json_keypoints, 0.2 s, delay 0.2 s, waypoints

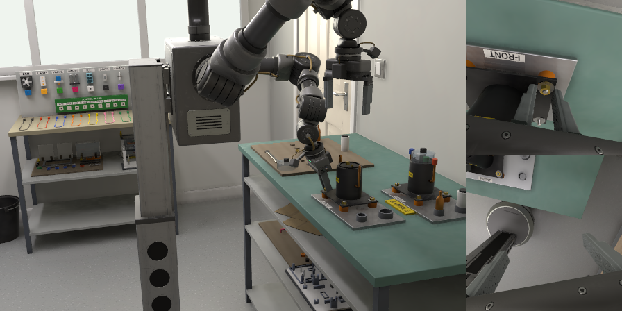R 389 -302 392, 0 0 -100, 50 -87 0, 110. L 465 44 50, 34 0 -94, -1 100 0, 24. Base. Camera -136 -1605 666, 16 95 -28, 98 -18 -3
{"right": {"points": [389.3, -302.3, 511.6, 357.1, -246.0, 391.5, 421.8, -358.8, 391.7]}, "left": {"points": [424.4, 43.2, 163.0, 464.8, 65.7, 50.1, 465.2, 21.8, 50.1]}, "base": [0.0, 0.0, 0.000]}

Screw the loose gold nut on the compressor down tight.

{"right": {"points": [389.1, -301.4, 512.3, 356.9, -245.1, 392.2, 420.8, -358.2, 392.4]}, "left": {"points": [429.3, 61.1, 163.6, 472.4, 57.6, 50.7, 459.9, 30.8, 50.6]}, "base": [-0.1, 0.0, 0.000]}
